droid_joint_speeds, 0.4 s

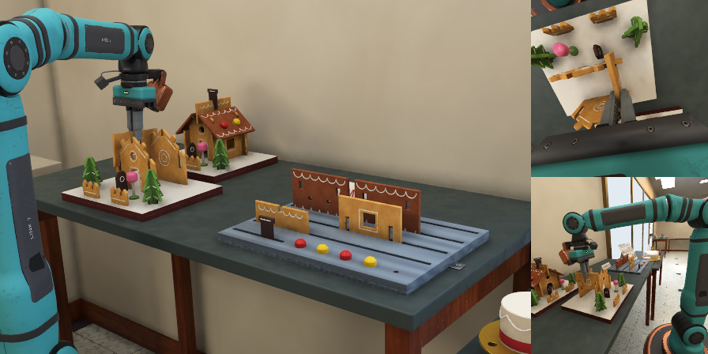R joints -40 -5 102 2 87 25, 463 343 132, -8 -2 -100, -24 97 0, 7. Camera -232 -1210 474, 55 79 -27, 81 -58 -4

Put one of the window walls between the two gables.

[0.00, 0.00, 0.02, 0.00, -0.02, 0.00, 0.93]
